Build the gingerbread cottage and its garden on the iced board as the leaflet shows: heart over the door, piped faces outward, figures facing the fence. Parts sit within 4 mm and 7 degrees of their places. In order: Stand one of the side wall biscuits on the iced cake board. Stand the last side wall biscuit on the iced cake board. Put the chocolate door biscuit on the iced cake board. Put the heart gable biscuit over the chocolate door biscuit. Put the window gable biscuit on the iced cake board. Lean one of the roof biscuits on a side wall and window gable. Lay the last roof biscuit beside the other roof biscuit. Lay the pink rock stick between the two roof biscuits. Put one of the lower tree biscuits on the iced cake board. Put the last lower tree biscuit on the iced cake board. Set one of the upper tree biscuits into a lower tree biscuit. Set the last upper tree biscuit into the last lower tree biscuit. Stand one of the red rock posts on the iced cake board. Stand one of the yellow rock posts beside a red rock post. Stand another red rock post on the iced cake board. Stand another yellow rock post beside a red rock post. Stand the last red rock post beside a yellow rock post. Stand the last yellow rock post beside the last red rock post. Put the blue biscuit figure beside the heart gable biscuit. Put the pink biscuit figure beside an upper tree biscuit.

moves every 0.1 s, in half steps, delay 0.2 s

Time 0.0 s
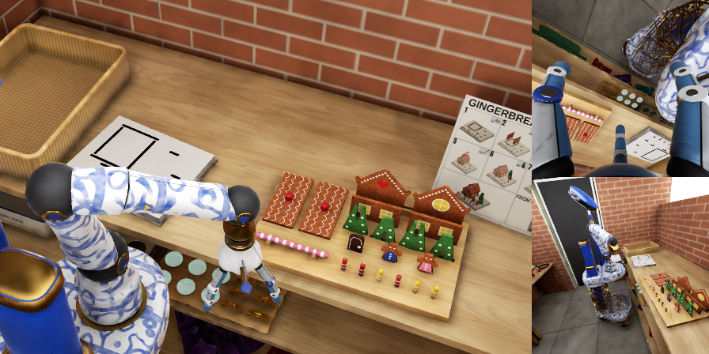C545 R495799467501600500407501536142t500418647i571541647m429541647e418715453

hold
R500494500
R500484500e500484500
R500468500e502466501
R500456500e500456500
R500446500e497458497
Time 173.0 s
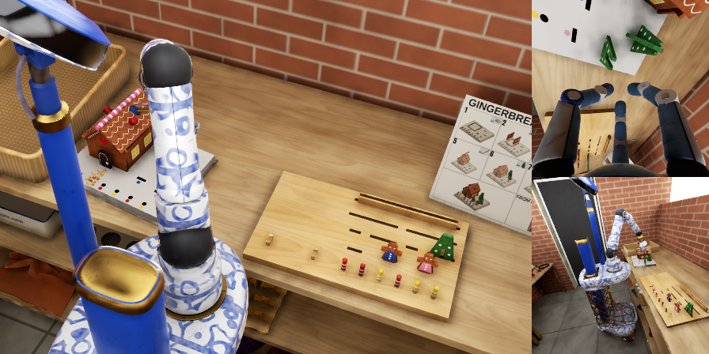C545 R457805588516595527558469575024t500480646i518510647m483510646e460693510

R600508463500526497500
R600510463500526497500
R599510464500526497500
R599510464501526496500
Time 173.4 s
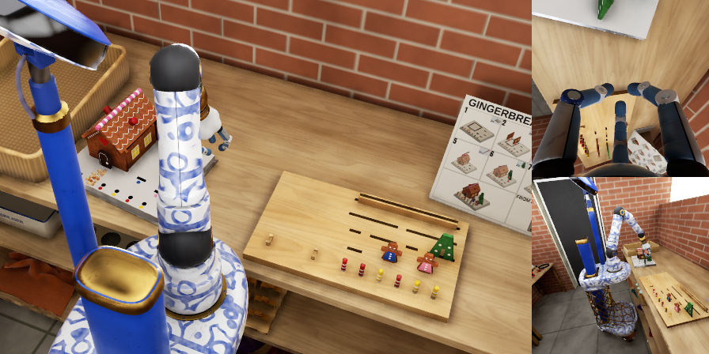C545 R479806580522595524571467562024t500480646i518510647m483510646e465691505

R599510464501526496500
R599508464500526497500
R599508467500526497500
R600510465500526497500
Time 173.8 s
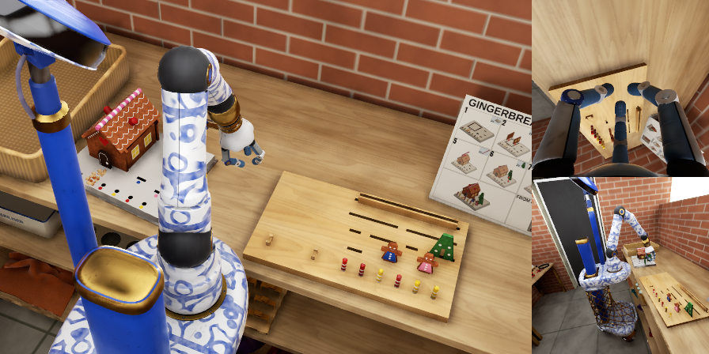C545 R501808571528594520581466547024t500480646i518510647m483510646e470690504

R599510464501526496500e532506511
R599508464501526496500
R599508464500526497500
R599510464500526497500
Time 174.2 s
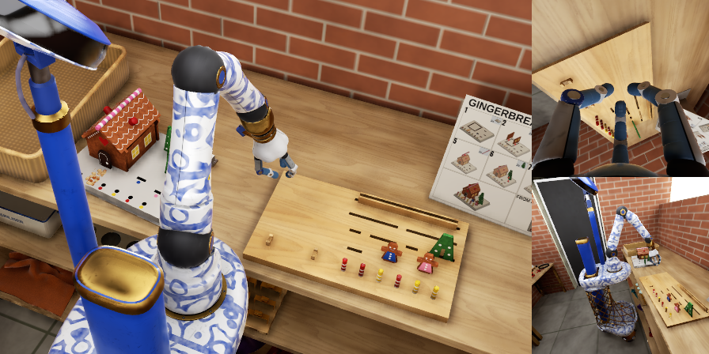C545 R522810563533593514588464530024t500480646i518510647m483510646e476691506

R600510465501526496500
R600510465499526494500
R599508464498526496500
R599508464500524497500
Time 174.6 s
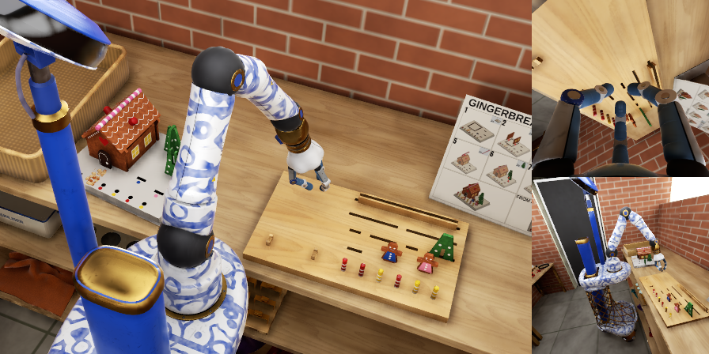C545 R545812555537593507592463512024t500480646i518510647m483510646e484694510

R600510465500526497500
R600510465500526497500
R599510467501524496500
R600512465501524496500
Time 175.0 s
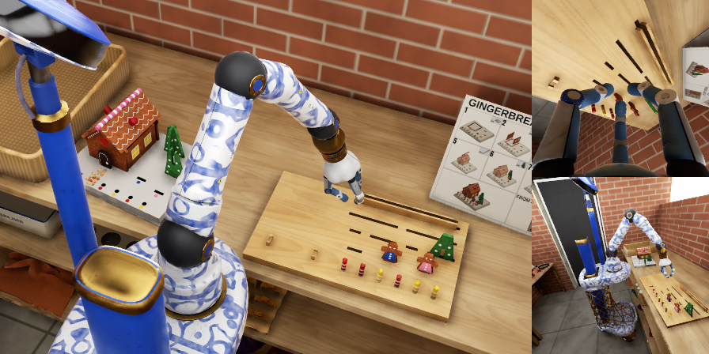C545 R567814547539592498592461495024t500480646i518510647m483510646e495700514

R597516466498524496500
R599520464498522496500
R597522466500518497500
R586526470501512498500
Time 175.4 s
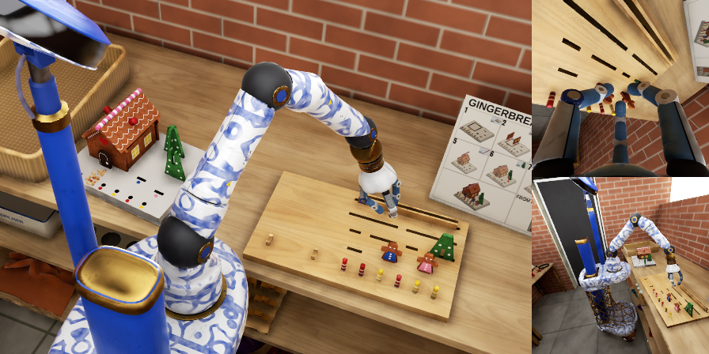C545 R588817539539591491589460478024t500480646i518510647m483510646e507708516

R574530475500506497500e556546489
R552532483500502497500e543538491
R533530488
R515518494
